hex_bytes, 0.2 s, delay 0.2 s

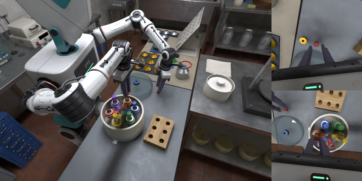R -70 584 531, 0 100 0, -40 0 -92, 21. L 124 737 700, -14 99 -1, 12 0 -99, 39. Base. Camera 1654, -3 73 68, 100 4 0

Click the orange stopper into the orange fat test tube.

7F7801875800800800EB8816801888800800800B18800800800
